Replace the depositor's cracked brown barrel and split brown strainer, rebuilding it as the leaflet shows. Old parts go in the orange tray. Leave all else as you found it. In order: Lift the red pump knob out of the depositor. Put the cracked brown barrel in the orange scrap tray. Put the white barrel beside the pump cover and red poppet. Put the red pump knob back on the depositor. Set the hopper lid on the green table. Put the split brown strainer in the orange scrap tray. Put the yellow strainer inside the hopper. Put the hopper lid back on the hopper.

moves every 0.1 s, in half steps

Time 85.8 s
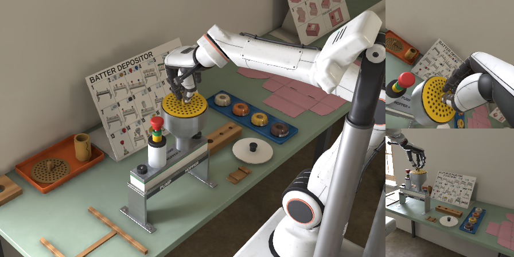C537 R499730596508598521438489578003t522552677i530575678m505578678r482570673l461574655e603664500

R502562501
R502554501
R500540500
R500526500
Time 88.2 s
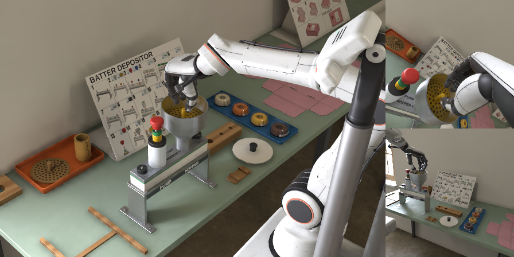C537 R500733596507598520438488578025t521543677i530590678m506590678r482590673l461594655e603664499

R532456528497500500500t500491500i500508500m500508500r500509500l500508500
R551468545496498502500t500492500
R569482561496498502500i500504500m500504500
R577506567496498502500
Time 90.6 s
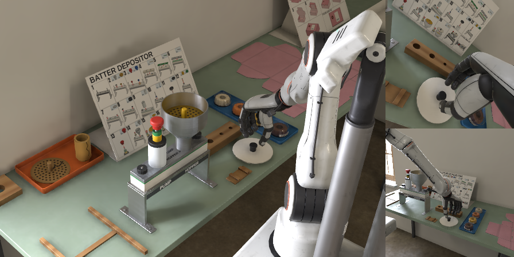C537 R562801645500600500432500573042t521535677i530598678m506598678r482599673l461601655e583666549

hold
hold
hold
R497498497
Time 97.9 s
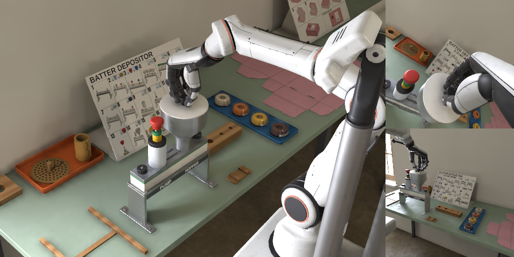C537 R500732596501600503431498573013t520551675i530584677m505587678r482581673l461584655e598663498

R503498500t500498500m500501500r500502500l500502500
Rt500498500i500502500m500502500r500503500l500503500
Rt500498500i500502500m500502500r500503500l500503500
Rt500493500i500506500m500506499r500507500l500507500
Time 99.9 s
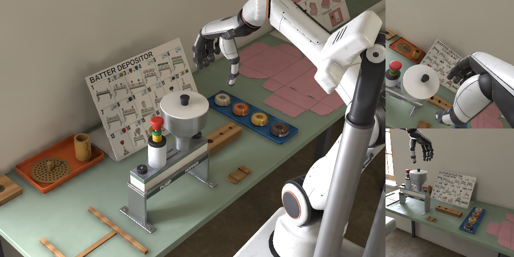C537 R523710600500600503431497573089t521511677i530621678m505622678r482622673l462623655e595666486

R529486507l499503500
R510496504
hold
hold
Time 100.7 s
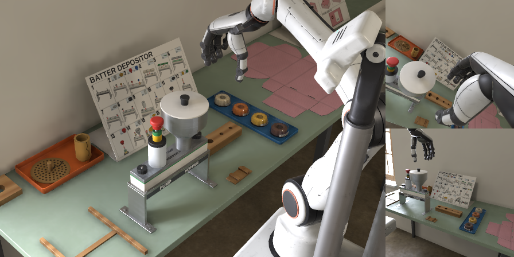C537 R527708601501600503431498573090t521510676i530621678m505622678r482623673l461626655e594666485

hold
hold
hold
hold
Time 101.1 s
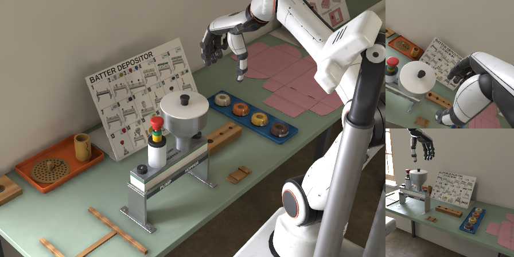C537 R527708601501600503431498573090t521510676i530621678m505622678r482623673l461626655e594666485

done
